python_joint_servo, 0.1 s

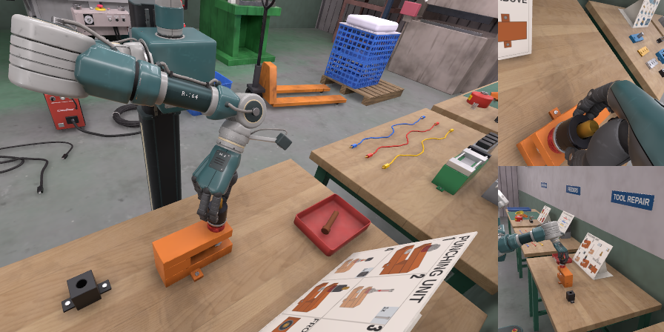R joints 113 25 -113 111 83 -101 140, 498 -87 153, -1 -1 -100, 49 -87 1, 36, tips 13 21 124, 24 72 125, 6 72 125, -10 42 56, -22 42 51. Torso joints 644. Base. Camera 832 -311 593, -60 52 -61, 57 81 14
arm.servo_j([1.980, 0.445, -1.968, 1.936, 1.441, -1.766, 2.448])
arm.gripper.move(0.036)
arm.move_thumb(0.013, 0.021, 0.124)
arm.move_index(0.024, 0.072, 0.125)
arm.move_middle(0.006, 0.072, 0.125)
arm.move_ring(-0.010, 0.042, 0.056)
arm.move_little(-0.022, 0.042, 0.051)
torso.move(0.644)
base.move(0.000, 0.000, 0.000)

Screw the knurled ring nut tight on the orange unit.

arm.servo_j([2.002, 0.382, -2.007, 1.846, 1.572, -1.799, 2.596])
arm.gripper.move(0.023)
arm.move_thumb(0.013, 0.020, 0.124)
arm.move_index(0.025, 0.072, 0.125)
arm.move_middle(0.005, 0.072, 0.125)
arm.move_ring(-0.010, 0.043, 0.056)
arm.move_little(-0.021, 0.041, 0.051)
